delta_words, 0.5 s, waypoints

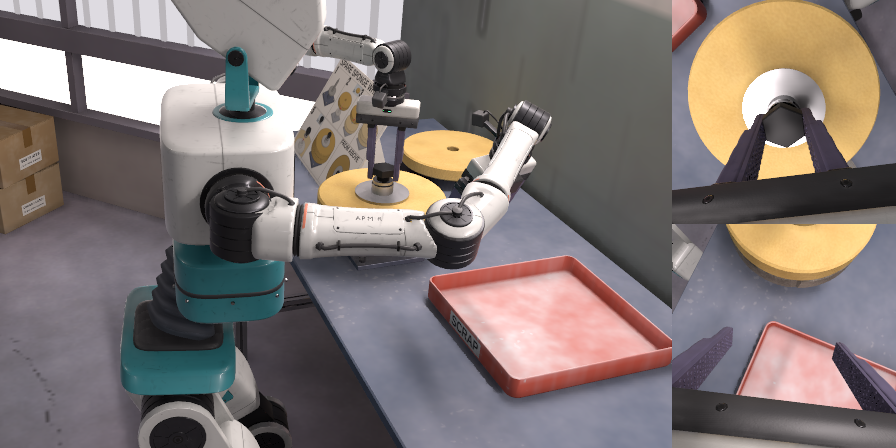R 286 714 1392, -24 91 35, 83 0 56, 128. L 134 724 1616, 0 100 0, -99 0 16, 44. Base. Camera 913, 2 47 88, 100 -4 0

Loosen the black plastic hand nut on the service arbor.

R right 0 L away 1 ccw 42 open 18 B500500500
